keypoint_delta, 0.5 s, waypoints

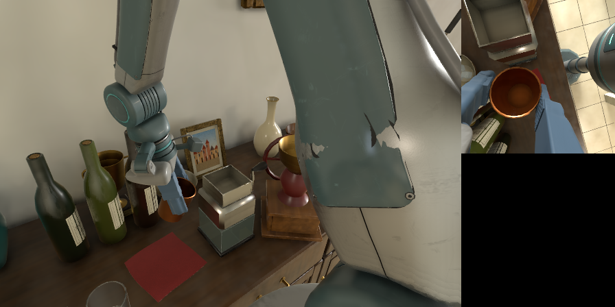R -100 411 437, 21 98 2, 7 0 -100, 72. Camera 616, 1 53 85, 100 -2 0

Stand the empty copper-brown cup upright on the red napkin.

R427604475574470499578470518
